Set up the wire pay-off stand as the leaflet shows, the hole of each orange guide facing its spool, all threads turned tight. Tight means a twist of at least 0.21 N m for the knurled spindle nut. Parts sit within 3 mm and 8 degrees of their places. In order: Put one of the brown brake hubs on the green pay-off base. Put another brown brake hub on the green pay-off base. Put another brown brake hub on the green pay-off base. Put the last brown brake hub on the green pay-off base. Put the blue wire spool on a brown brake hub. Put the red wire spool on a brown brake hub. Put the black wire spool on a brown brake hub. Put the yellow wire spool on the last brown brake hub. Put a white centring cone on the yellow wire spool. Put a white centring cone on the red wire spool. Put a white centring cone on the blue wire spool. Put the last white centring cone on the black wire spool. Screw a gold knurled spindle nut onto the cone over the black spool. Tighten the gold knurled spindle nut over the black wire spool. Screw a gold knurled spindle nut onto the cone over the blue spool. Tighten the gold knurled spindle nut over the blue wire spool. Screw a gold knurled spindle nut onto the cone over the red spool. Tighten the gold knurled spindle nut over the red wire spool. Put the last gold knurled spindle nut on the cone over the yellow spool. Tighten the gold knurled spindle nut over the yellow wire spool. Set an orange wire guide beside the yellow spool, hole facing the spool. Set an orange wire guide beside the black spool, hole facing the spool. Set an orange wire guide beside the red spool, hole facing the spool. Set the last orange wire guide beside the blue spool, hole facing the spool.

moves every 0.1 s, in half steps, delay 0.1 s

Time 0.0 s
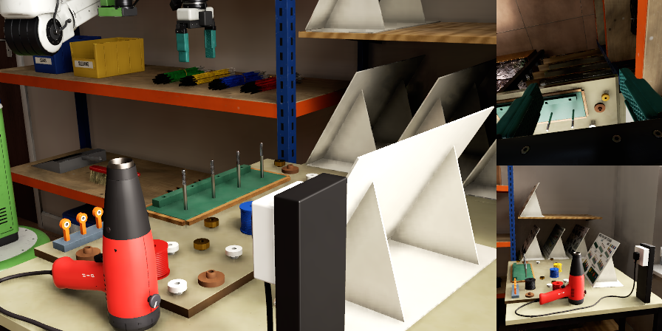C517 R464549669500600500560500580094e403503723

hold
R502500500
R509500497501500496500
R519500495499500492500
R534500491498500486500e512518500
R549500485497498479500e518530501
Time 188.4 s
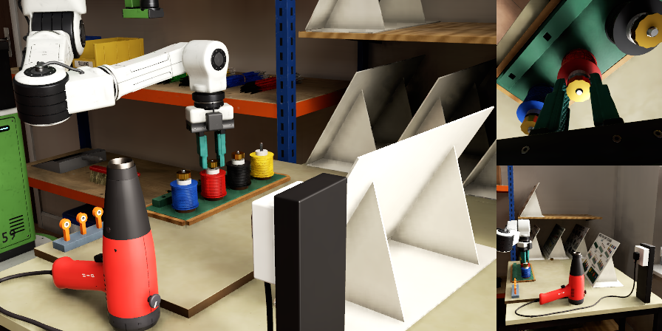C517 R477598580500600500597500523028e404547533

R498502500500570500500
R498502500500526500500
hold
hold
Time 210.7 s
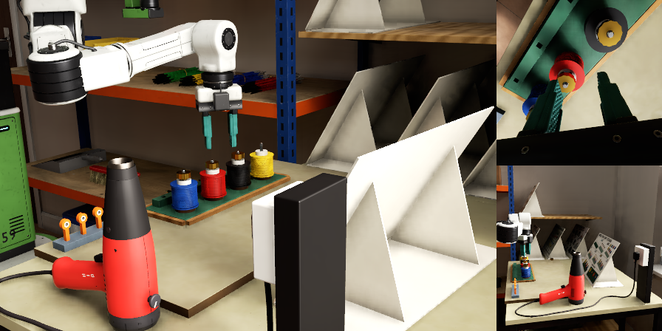C517 R484586585500600500596500527044e412539534

R585486569500410500500
R585496569500410500500
R585500569500410498500e595488557
R586502572500410498500e588486560
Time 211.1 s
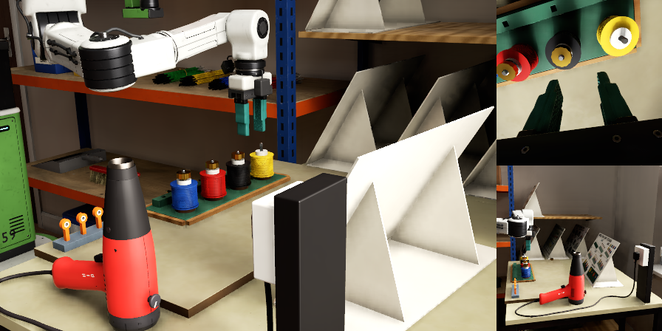C517 R501583599500600500561500579044e433535542

R587506570500410498500e583492565
R585512569500410500500e578498571
R583522567500408498500e575500576
R581534565500408498500
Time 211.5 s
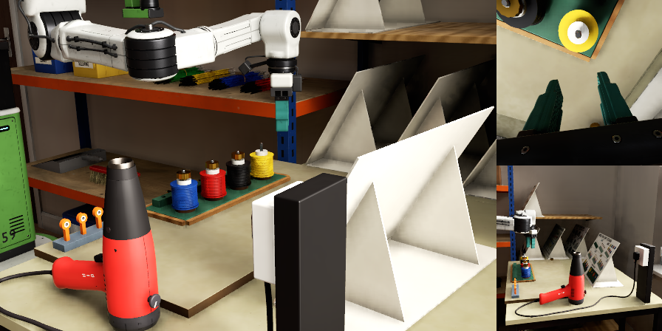C517 R519585614499600500499500600044e452533556

R571550555498410498500
R556564545498414498500
R533560525500428498500e521522536
R515548510500448498500
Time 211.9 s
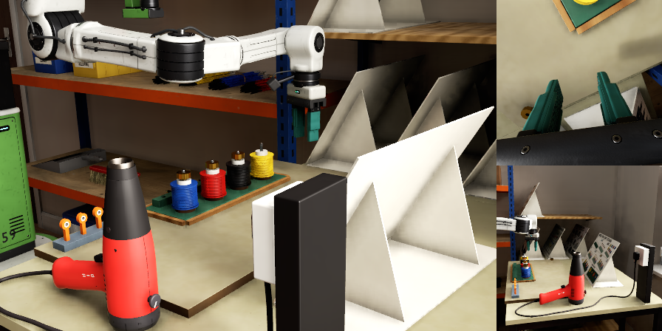C517 R533596625499600500440500580044e464537571

R504526501500472498500
hold
hold
hold
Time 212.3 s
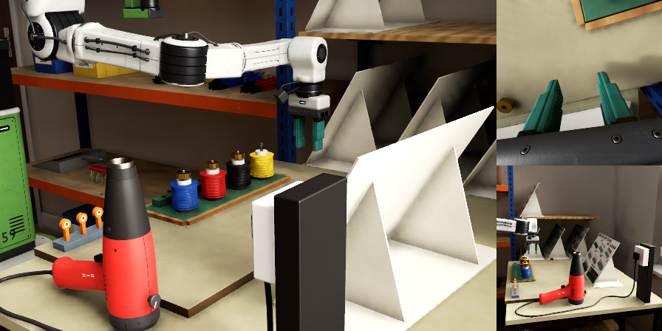C517 R534601625500600500426500568044e465539574

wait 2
B502500500
B507500500
B514500500
B520500500
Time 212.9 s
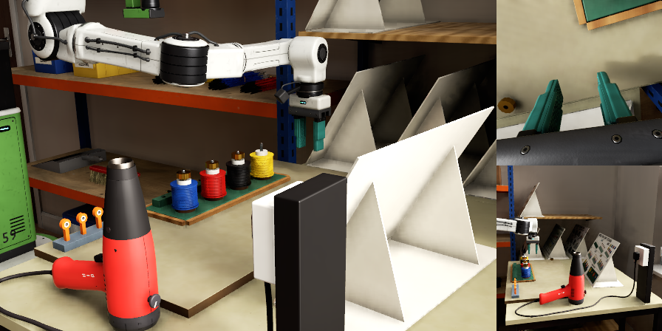C517 R535601625500600500427500568044e466539573

B525500500
B530500500
B533500500
B534500499
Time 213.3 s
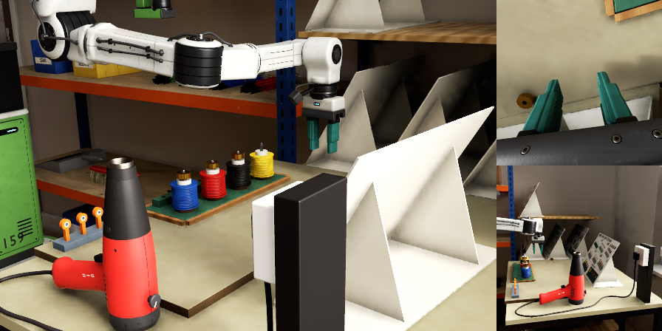C517 R544601618500600500427500568044e475539566

B534500499
B533500500
B529500500
B524500500
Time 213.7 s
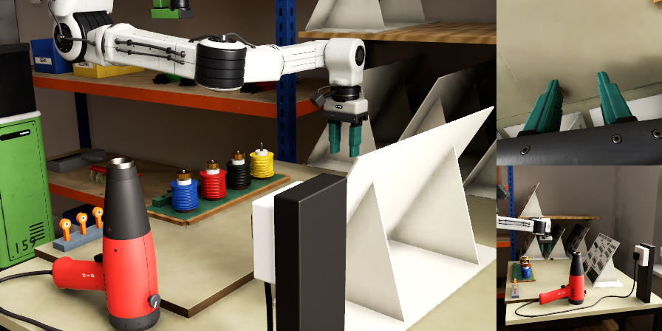C517 R555601609500600500427500568044e486539557

B518500500
B511500500
hold
hold
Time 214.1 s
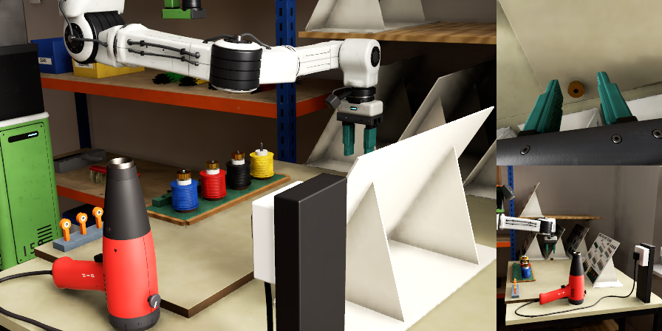C517 R562601604500600500427500568044e493539552

R509498505
R521500511
R532502519
R535506522
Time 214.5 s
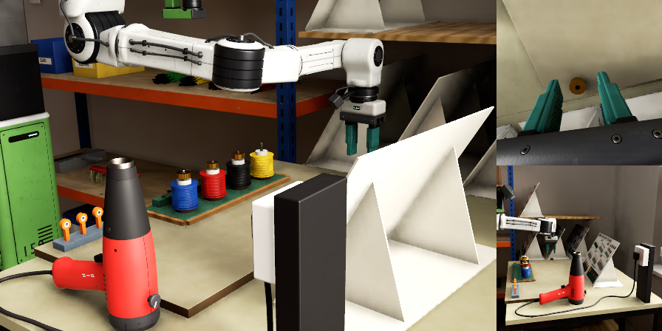C517 R564601605500600500427500568044e494539554

R528510518
R515514510
R506510503
R502504500
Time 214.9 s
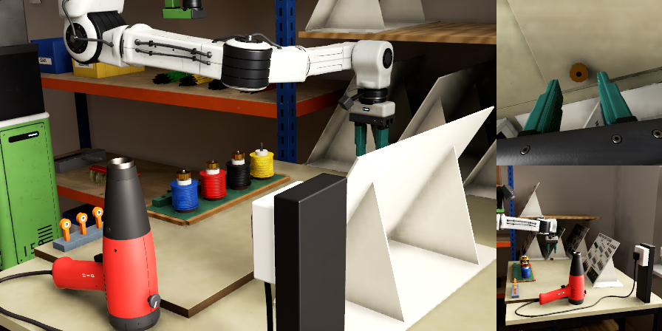C517 R569603608500600500427500568044e498540561

hold
hold
R500514498
R500530498
R500546500
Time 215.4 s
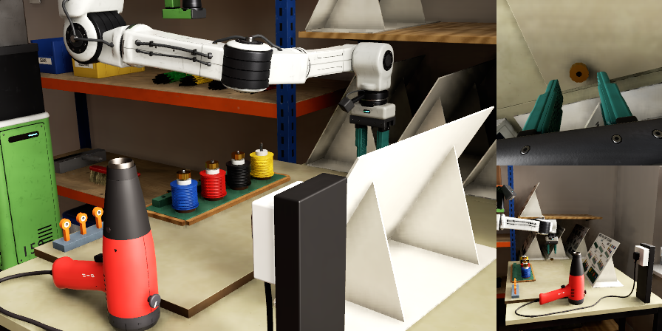C517 R570605608500600500427500568044e498541561

R502554500e499522508
R502548498
R500534500
R498518500
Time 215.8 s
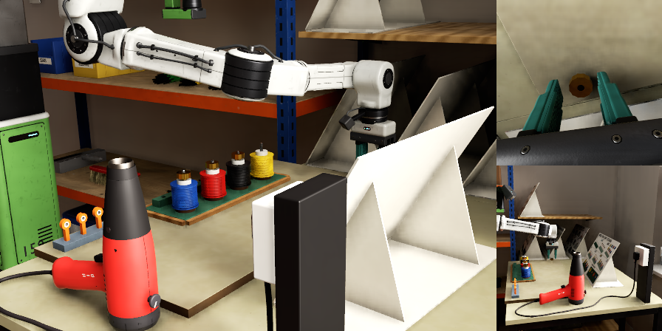C517 R570615608500600500427500568044e497546563

hold
R500500500
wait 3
R500498500500500500460
R500498500500500500460
R500498500500500500460
hold
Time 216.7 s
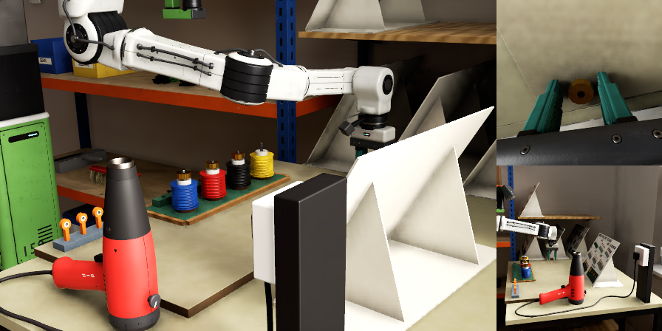C517 R570617608500600500427500568044e497547563

hold
R500500502500500500463
hold
hold
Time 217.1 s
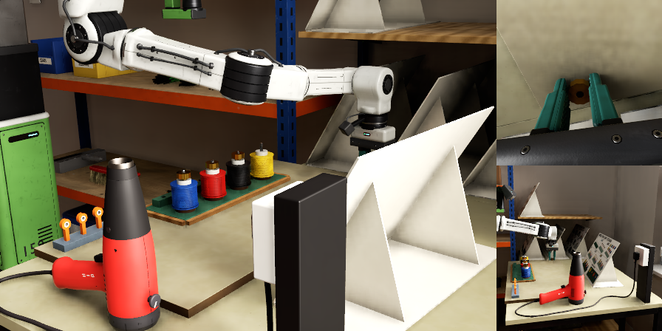C517 R570617608500600500427500568027e497547563

R498496500
R498478500
R496454499
R484428502498496500500
